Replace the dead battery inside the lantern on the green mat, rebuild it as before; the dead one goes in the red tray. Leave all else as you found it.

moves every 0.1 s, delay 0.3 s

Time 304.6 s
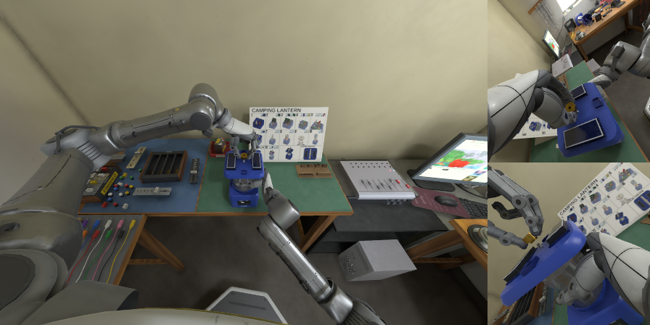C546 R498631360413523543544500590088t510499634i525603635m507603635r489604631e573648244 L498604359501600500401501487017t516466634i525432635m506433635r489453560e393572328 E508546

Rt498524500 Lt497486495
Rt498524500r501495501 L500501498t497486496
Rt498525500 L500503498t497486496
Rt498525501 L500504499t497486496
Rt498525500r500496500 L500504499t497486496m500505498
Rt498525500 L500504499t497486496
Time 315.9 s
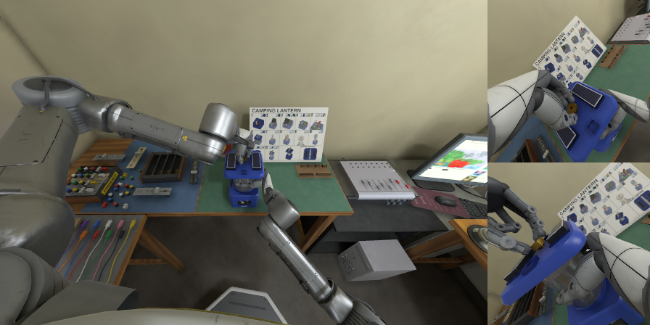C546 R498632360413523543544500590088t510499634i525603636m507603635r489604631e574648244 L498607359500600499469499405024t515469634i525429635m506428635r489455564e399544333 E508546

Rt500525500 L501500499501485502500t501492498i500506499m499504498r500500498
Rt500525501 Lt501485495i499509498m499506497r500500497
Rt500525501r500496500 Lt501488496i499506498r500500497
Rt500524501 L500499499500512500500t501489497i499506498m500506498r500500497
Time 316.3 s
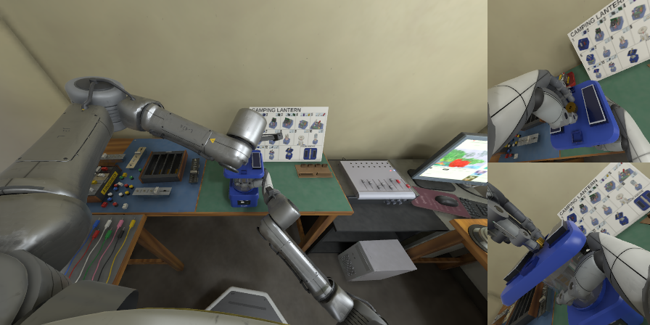C546 R498631360413523543544500590088t510499634i525603636m507603635r489604631e574648244 L498608359500600500527500404021t516467635i525429636m507431635r489456571e416547340 E508546

Rt500524500 L500499499500528500500t500490497r500500497
Rt500525500 L499499499500544500500t500489497r500500497e458495485
Rt500525500e499499501 L498499499500554500500t501487496i499507498m500506498r500499497
Rt500524501r500495501 L499499499499559500500t501485495m500507498r500499497
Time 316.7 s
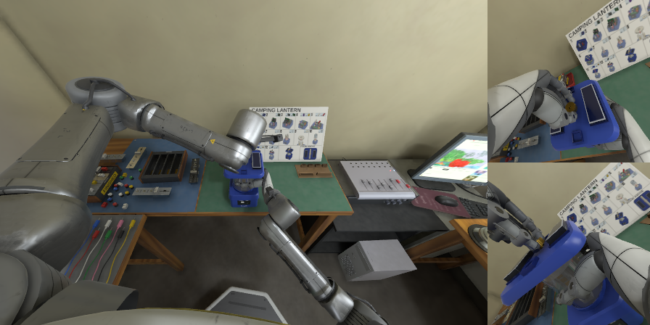C546 R498631360413523543544500590088t510499634i525603636m507603635r489604631e574648244 L498608359500600500516500401018t516465634i525431635m506432635r489456567e416547340 E508546

Rt500524501 L499499499499560499500t501484495i499508498r500499497
Rt500524501 L499499499500555498500t501484495e475480483
Rt500525500r500496500 L500499499500548498500t500485495r499499498e491467490
Rt500525500 L500499499499543499500t500485495m500508497
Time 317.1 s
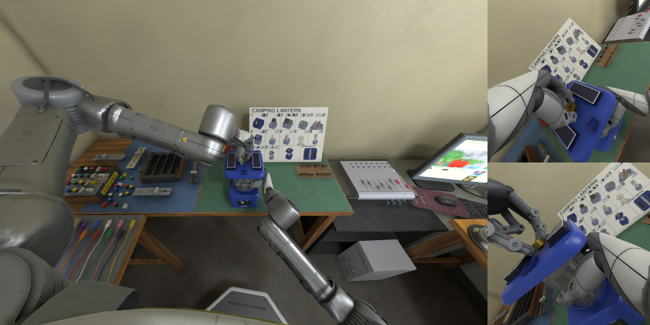C546 R498632360413523543544500590088t510499634i525603636m506603635r489604631e574648244 L498609359498600500443498418017t516465634i525431635m506432635r489455563e398544333 E508546

Rt500525500 L500499500499539500500t500485495r500499499
Rt500524501 L501499501500537500500t500485496e515489506
Rt500524501r500495501 L501499500500536500500t500485495r500499500e509522510
Rt500524501 L501499499499542500500t500485495m500507497e511547515
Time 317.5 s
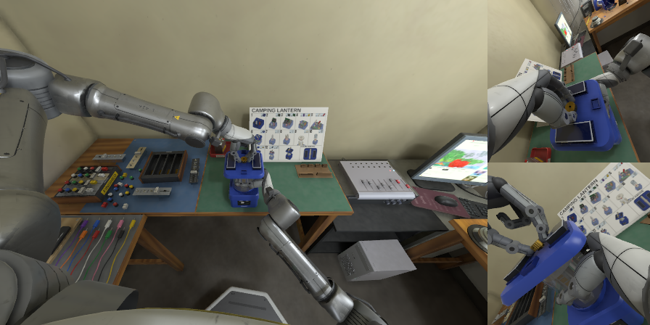C546 R498631359413523543544500590088t510499634i525603636m506603635r489604631e574648244 L498608359499600500406499466017t516465634i526431635m506432635r489454560e393532328 E508546

Rt500525501 L500499500499551501500t500484495
Rt500525500r500496500 L501499499499558501500t500485495
Rt500525500 L502499498499560501500t500485495
Rt500525500 L502499498499561501500t500485495e557516520
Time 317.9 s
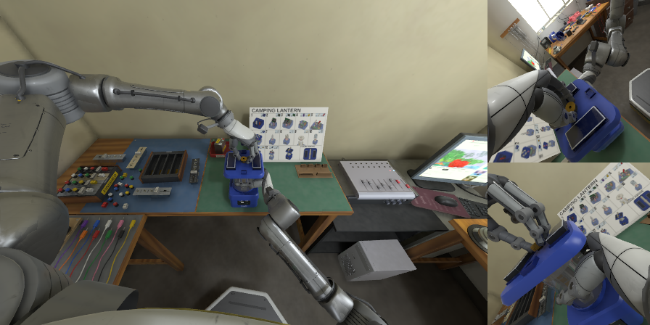C546 R498632360413523543544500590088t510499634i525603636m506603635r489604631e574648244 L498608360500600501404500530017t516465634i526431635m507432635r489453560e397537332 E508546

Rt500524501 L501499498500561501500t500485495e561503518
Rt500525501r500495501 L501499498500558502500t500485495
Rt500525501 L501499498500552502500t500485495e549498508
Rt500525500 L501498499500537502500t500492498i499504499m500503499e535494504
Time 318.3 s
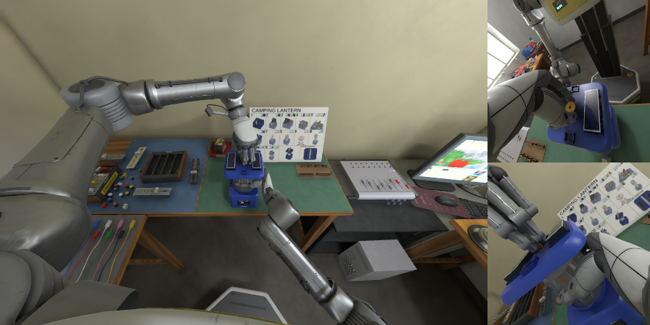C546 R498632359413523543544500590088t510499634i525603636m506603635r489604631e574648243 L498609359501600500450500587017t516465634i526431635m507432635r489453560e415547340 E508546

Rt500525500r500496500 L500497499501518502500t500499500i500499500m500499500
Rt500525500 L499497498t500501500
Rt500524501 Li500499500m500499500
Rt500524501 Lm500499500
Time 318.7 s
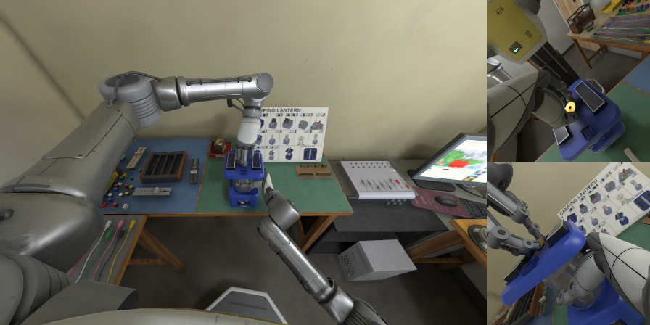C546 R498632359413523543544500590088t510499634i525603636m507603635r489604631e574648243 L499609359501600499522500598018t516466634i526431635m507432635r489453560e432546343 E508546

Rt500524501 Lt500500499i500499500m500499500
Rt500525501 Lt500502500i500498500m500497500
Rt500525500 L500498498500492500500t500502500i500499500m500498500
Rt500525500 L500496497500476500500e485496498
Rt500524500 L499495497500459500500t500501500r500502504e469494495
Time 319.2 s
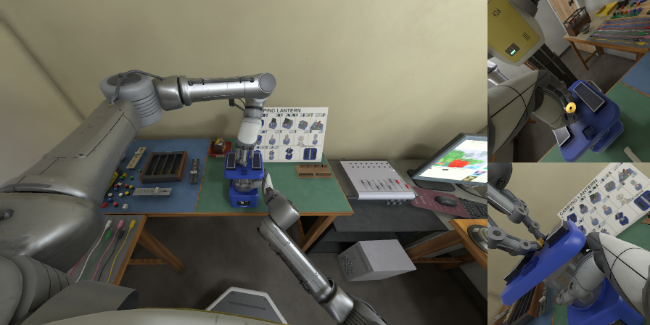C546 R498632359413523543544500590088t510499634i525603636m507603635r489604631e574648244 L498608359500600500523500597022t516468634i526429635m507430635r489453560e433545343 E508546

Rt500524501 L499496497500447500500t500501500r500502505e457495492
Rt500524501 L499498498500442499500e450493488
Rt500524501 L499500499500440499500
Rt500524501 L499499499500440499500e451483481
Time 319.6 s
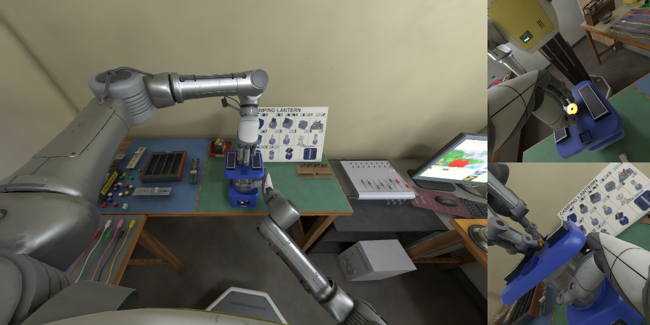C546 R498631359413523543544500590088t510499634i525603636m507603635r489604631e574648244 L498607359499600500492500600026t515470634i526428635m507428635r489454561e427543342 E508546

Rt500524501 L499499499501441499500
Rt500524500 L500499499501446499500i500499500r500501502
Rt500524500 L501499498501455498500m500499500r500501504e482469484
Rt500524500 L501498499501463498500r500501504e493464487
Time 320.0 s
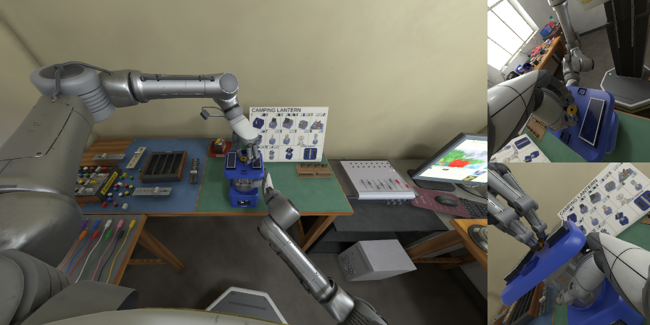C546 R498631359413523543544500590088t510499634i525603636m507603635r489604631e574648244 L499607359498600500420499560026t515471634i526428635m507428635r489455565e407538336 E508546

Rt500524501r500495501 L501499498501466499500t500501500r500500503e492482491
Rt500524501 L501499496500464499500r500500502e483520496
Rt500524501 L501501496500462499500e480553501
Rt500524501r500496500 L499500500502459499500e486557503
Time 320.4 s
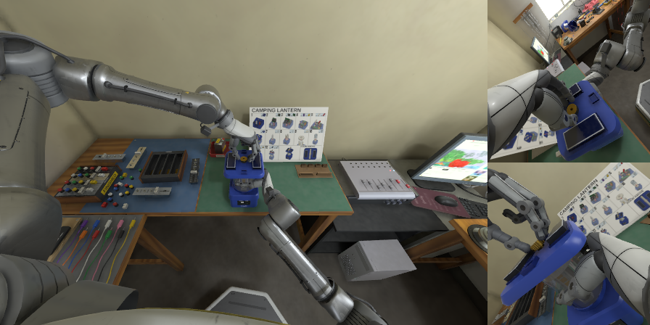C546 R498631360413523543544500590088t510499634i525603636m507603635r489604631e574648244 L498607359499600500400499497027t515471634i526427635m507427635r489456569e398524329 E508546

Rt500524501 L500499500502452499500
Rt500524501 L502499499501445500500r500500501
Rt500524501 L503499499501441500500
Rt500524500 L502500499502440500500t500499500i500501500m500501500
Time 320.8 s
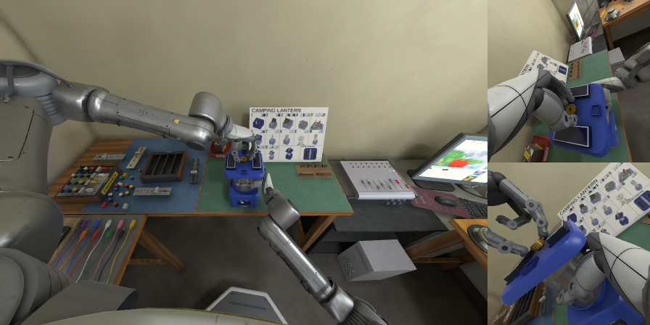C546 R498631360413523543544500590088t510499634i525603636m506603635r489604631e575648244 L499607359499600499416499445028t515471634i526427635m507427635r489456571e392538329 E508546

Rt500524500 L501502499502445501500t501496500i500505500m500505500e551510522
Rt500524500r501495501 L501504499501453502500e548501518
Rt500524501 L501503498501471502500t501496500i500504500m500504500e532496511
Rt500524501 Lt500499500i500501500m500501500
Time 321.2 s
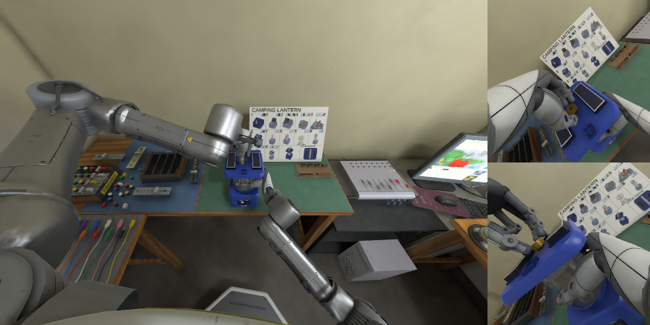C546 R498631360413523543544500590088t510499634i525603636m506603635r489604631e574648244 L498606359501600499473499404028t515471634i526427635m507427635r489456571e404547336 E508546

Rt500524501r500496500 L500500498500498501500t500493498i499503499m500504498r500500498
Rt501524501 L500500499500501501500t501487496i499507498m500507497r500500497
Rt501524501 L500499499500515500500t501485495i499508497m500508496r500500497
Rt501524501 L500499499500532500500t501486496i499509498m499509497r500500497
